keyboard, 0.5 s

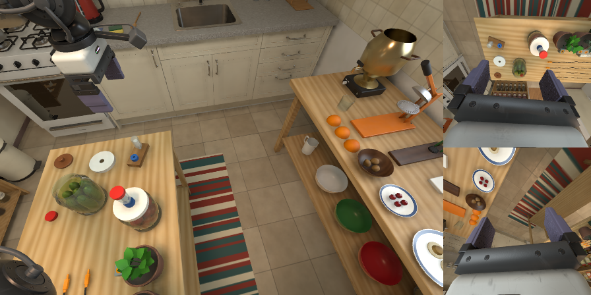R 622 349 50, -1 100 5, -54 4 -84, 94. L -246 272 335, 2 100 3, 5 2 -100, 94. Base. Camera 776, 0 83 56, 100 0 0

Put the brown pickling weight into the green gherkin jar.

L> a60 f26 w14 q10 l2 x14
